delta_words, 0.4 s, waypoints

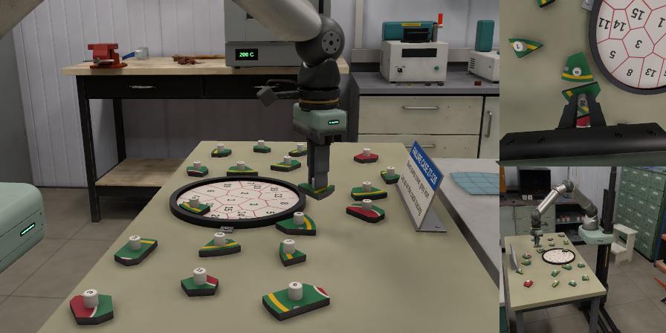R 109 271 849, 0 100 0, -29 0 96, 16. Base. Camera 354, -1 28 96, 100 2 0

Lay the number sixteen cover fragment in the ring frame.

R left 26 away 67 ccw 26 close 16
